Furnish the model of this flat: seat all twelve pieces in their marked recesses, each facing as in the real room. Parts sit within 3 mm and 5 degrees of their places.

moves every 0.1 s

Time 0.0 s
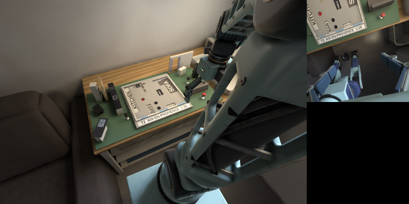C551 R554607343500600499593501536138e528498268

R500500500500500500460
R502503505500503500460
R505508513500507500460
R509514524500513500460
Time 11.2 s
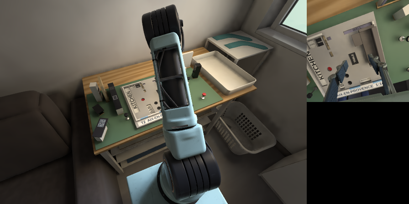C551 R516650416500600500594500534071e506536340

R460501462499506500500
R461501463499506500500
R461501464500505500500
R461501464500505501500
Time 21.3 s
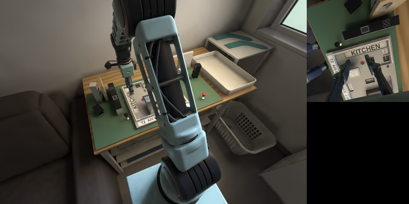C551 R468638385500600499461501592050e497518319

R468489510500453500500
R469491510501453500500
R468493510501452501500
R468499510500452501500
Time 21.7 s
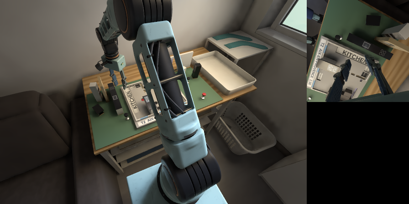C551 R452633390500600500406501535050e496523325

R469506510500453500500
R472517509500457500500
R476527508501464501500
R484532506501475501500
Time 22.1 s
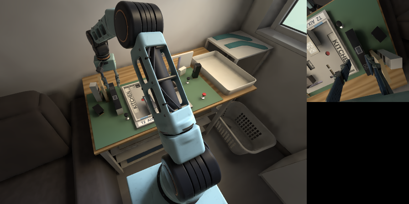C551 R440640394500600499404500472050e493533333

R491532503500486500500e490518509
R496526501500494500500
R498518500
R500509500501500501500
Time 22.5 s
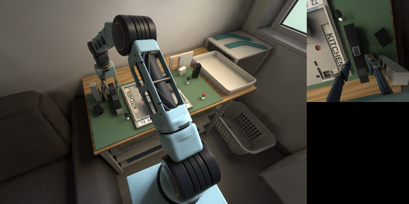C551 R438651394501600499409500460050e489540336

R500503500
hold
hold
R500507500500500500497
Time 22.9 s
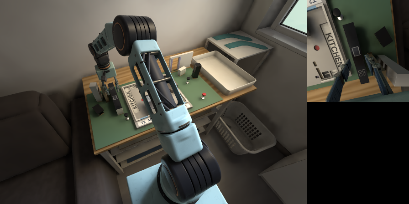C551 R438652394500600500408500460050e490540336

R499515500
R499521500
R500522500
R500520500
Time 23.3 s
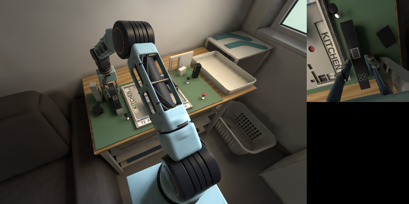C551 R438659394500600500409500460047e488544338

R500516499
R500509500
R501504500
hold
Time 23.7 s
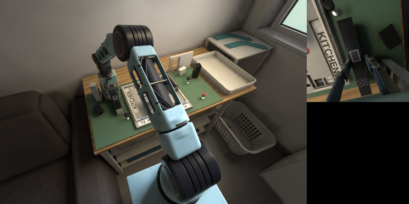C551 R438665394500600500408500460047e487546340

hold
R500500500500500500460
R500500500500499500460
R500500500500499500460
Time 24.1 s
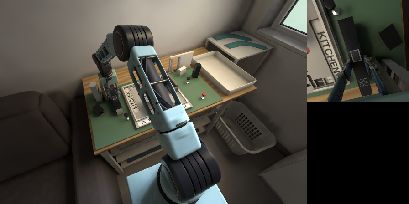C551 R438665394500600500409500459038e488546340

R499500500500500500461
hold
hold
hold
hold
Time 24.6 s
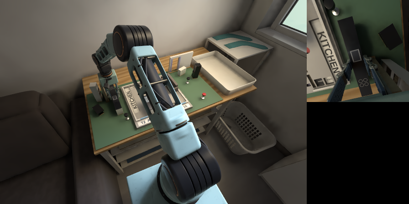C551 R438665394500600500409500459038e487546340

R500490500
R499478500
R500463500
R500454500
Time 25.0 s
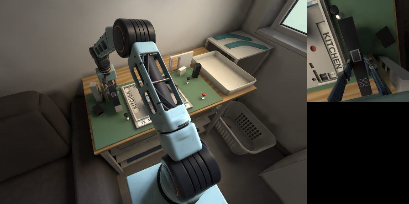C551 R438654394500600500409500459038e489542337

R501447500500504500500
R503447499500509500500
R506451500500519500500
R510456500500530500500
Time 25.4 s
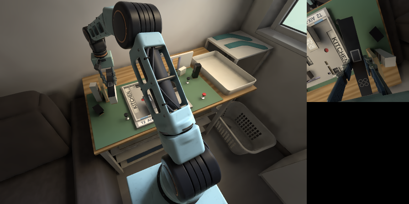C551 R439632394500600500402500480038e492532332

R512464500499540500500
R514473500499546500500
R516481501500552499500
R517487501500555499500e495491487
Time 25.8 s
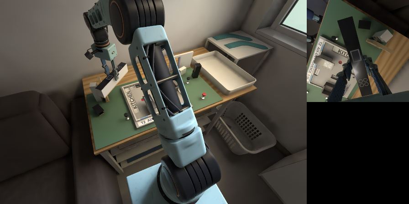C551 R446622394501600500413501549038e493526326

R517493501500556500500
R517496500500556500500
R518498501500557499500
R517501500500556499500
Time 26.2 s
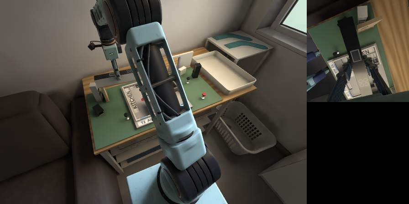C551 R452620395501600499469501595038e492523322

R517505501500556499500
R517508500500555500500
R517513501500553500500
R515519501500550500500e490504498
